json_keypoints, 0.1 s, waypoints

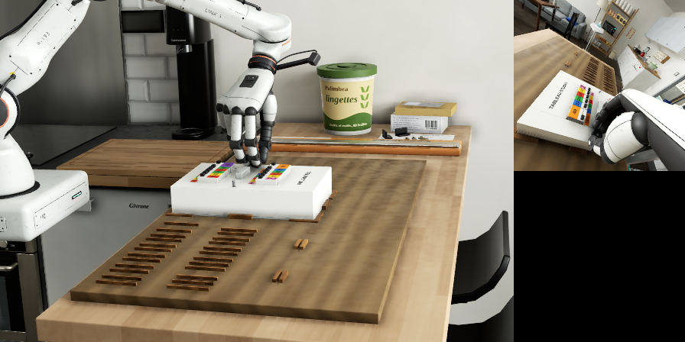R 582 200 100, 2 -1 -100, -28 -96 0, 16, tips 26 51 175, 33 88 176, 9 89 176, -14 60 80, -31 59 72. Base. Camera 1033 -1577 544, -24 94 -25, 97 24 -4
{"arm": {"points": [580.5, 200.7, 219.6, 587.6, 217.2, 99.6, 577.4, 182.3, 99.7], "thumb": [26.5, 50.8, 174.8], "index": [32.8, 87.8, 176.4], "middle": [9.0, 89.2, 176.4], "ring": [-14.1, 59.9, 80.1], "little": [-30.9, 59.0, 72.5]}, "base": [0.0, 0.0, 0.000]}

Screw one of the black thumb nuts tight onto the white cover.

{"arm": {"points": [579.2, 199.9, 217.1, 584.4, 208.9, 97.1, 575.8, 189.3, 97.1], "thumb": [23.5, 68.6, 168.9], "index": [32.0, 82.0, 174.4], "middle": [8.9, 83.1, 174.3], "ring": [-14.8, 60.9, 79.8], "little": [-30.2, 58.7, 72.8]}, "base": [-0.1, -0.2, 0.000]}
